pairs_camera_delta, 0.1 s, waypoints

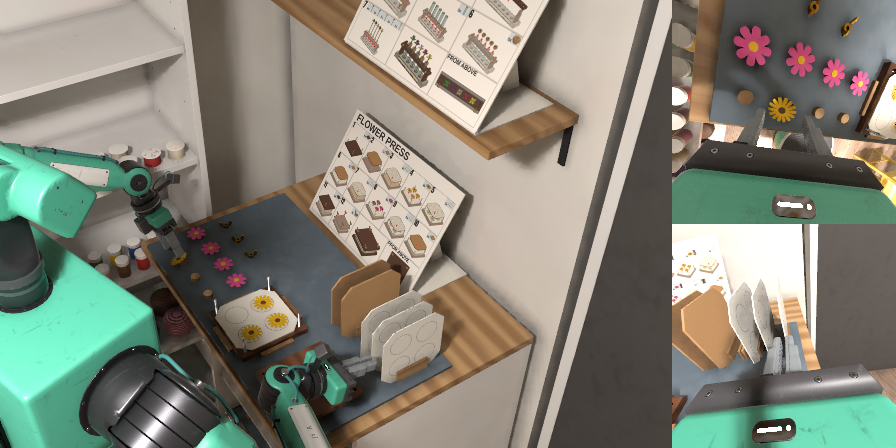R 64 278 1628, 81 -14 57, 55 53 -64, 6. L -394 57 1969, 33 77 54, 60 27 -75, 55. Base. Camera 1366, 0 -77 -64

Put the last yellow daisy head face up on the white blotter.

R: position x=+1 y=+1 z=+0 rotation rx=+0.5 ry=-0.2 rz=+0.1 grip=+2 | L: position x=+1 y=+1 z=-1 rotation rx=+0.2 ry=-0.1 rz=+0.1 | base forward=+0 left=+0 turn_left=+0.0
